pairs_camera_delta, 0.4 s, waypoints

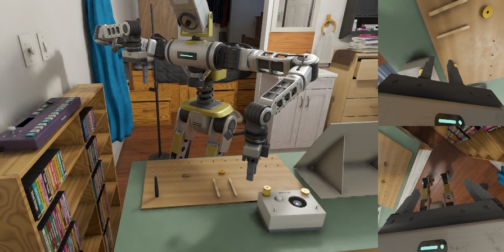R -234 -211 1091, 1 92 40, -78 -25 58, 110. L 205 156 802, 1 92 40, 43 -36 83, 32. Base. Camera 569, 0 -92 -40

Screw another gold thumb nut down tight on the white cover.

R: position x=+0 y=+0 z=+0 | L: position x=-34 y=-10 z=+65 rotation rx=+0.1 ry=-38.0 rz=-16.5 grip=+3 | base forward=+0 left=+0 turn_left=+0.0
